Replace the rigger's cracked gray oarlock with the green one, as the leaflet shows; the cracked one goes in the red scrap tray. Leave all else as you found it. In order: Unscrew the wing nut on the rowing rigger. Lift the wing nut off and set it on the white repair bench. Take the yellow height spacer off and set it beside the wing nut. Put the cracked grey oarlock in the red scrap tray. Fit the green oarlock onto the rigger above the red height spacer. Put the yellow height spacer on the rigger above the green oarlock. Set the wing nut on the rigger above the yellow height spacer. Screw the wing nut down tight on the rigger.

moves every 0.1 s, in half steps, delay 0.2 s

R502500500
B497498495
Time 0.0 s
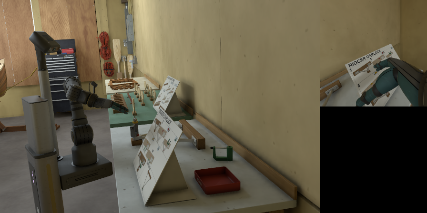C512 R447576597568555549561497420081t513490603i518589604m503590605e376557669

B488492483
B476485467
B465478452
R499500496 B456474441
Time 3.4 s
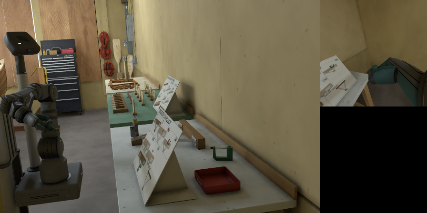C512 R392576529582555517523496403000t524543570i514545606m505537568e357557624

R508496502497498502500i500498500m500500496
R530486507488490503500
R557472516474480504500
R586456528461468506500
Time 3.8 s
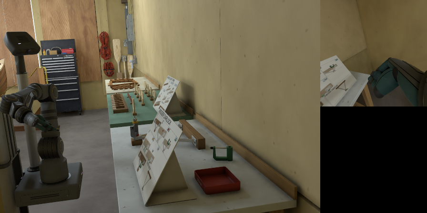C512 R392576529581556517524496403000t518538567i514542605m505537563e357557624

R607446541452460507500
R620442554447454510500
R622444565447450510500e494500502
R620448578447446510500e494500499
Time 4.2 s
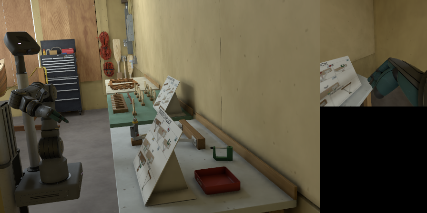C512 R405570534576562519540477411000t518537567i515539604m505537563e355557625

R615454588449444509500e497498495
R610460596450442508500
R603466603452440507500
R598472611455438507500
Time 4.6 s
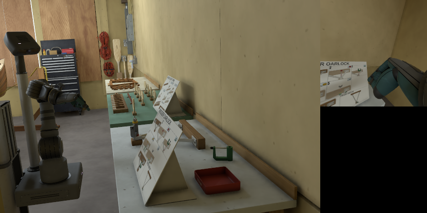C512 R426561549565574520568456441000t518537567i515539604m505537563e354557625

R593478617458436508500
R586482621459436507500
R581486624462434507500
R576490627464434506500
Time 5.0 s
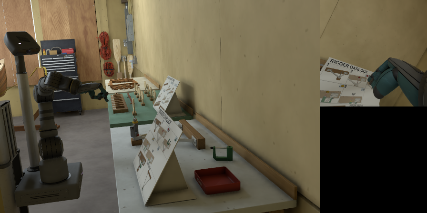C512 R439557564555581521583450475000t518537567i515539604m505537563e353557622

R572494632467432507500
R566500634468430506500
R561506637471428507500
R555514636474428504500
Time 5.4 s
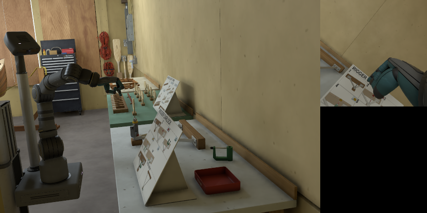C512 R451556585543587522587453517000t518537567i515539604m505537563e354555617

R549520637477428505500
R544530638480428506500
R537538637482426505500
R529548636484426505500
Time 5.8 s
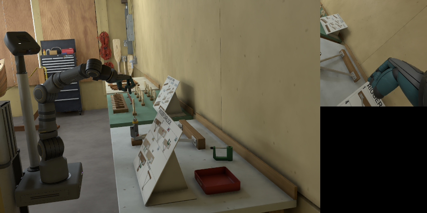C512 R460559610529593524570463561000t518537567i515539604m505537563e363554607

R520556632487426506500
R510566628489426505500e586524457
R504574625492424505500e592532466
R498580620493424504500
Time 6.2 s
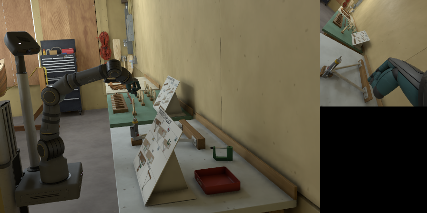C512 R464567629517595525544470584000t518537567i515539604m505537563e372556601

R490586615496424505500
R482594611499424506500
R475598603503426505500
R472596594505430504500
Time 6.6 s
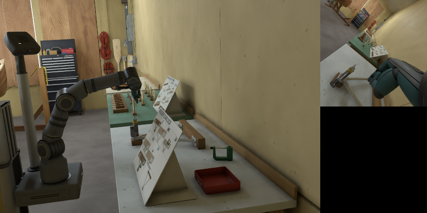C512 R462582651502597525501475597000t518537567i515539604m505537563e391563597

R472588579505436504500
R476572563504448502500
R482552542504462502500
R489530524
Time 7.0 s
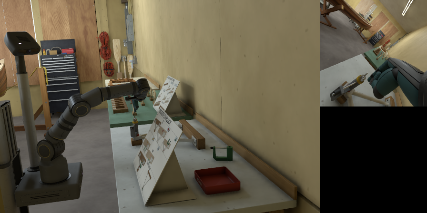C512 R458597665490596526467472590000t518537567i515539604m505537563e403571601

hold
hold
hold
R490510506
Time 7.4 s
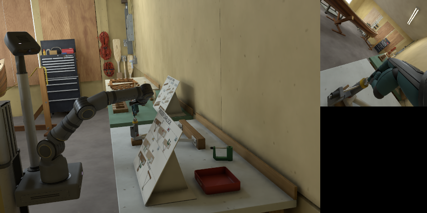C512 R456600668487596526459471586000t518537567i515539604m505537563e405574602

R481522512
R481532512
R491536508
R505528504
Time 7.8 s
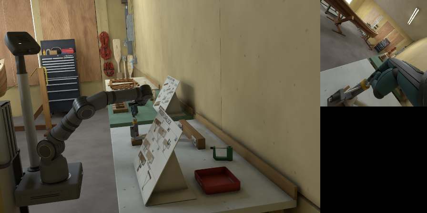C512 R454602669487596526459471586000t518537567i515539604m505537563e404573602

R514518503
R520506502
R520502502
R520500502
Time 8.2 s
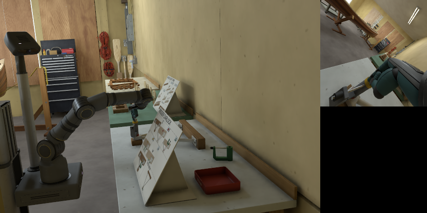C512 R455607670487596526459471586000t518537567i515539604m505537563e404573601

R523500502
R525500503i500502501
R528500503
Ri499502501
